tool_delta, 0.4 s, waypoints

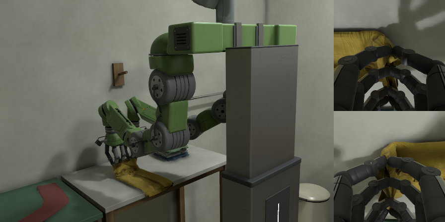R -189 508 1434, -8 100 -3, 67 3 -74, 0, tips 19 -10 143, 18 5 142, -18 5 142, -18 -5 142. L -256 507 1374, 5 100 8, -67 -3 74, 0, tips 18 11 144, 18 -5 142, -18 -4 142, -18 5 143. Base. Camera 579, -1 20 98, 100 4 0

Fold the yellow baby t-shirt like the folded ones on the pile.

R499507495502499500500t500523487i500468478m500468478r500532478 L500493496497501500500t500475486i500533477m500532478r500467477 B500500500
